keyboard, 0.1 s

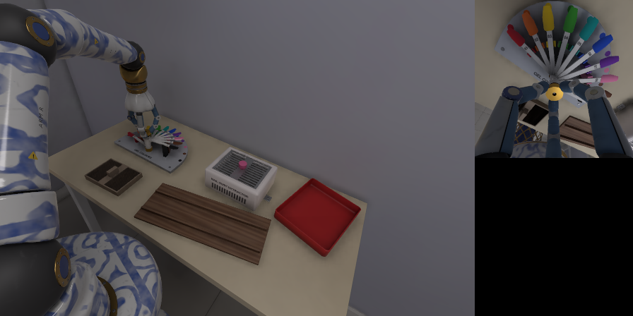R -278 477 691, 1 100 0, 94 -1 -34, 23, tips 0 -18 146, 16 10 146, -19 10 147. Base. Camera 1323, 6 64 77, 100 -9 0

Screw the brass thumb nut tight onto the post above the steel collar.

> e11 x15
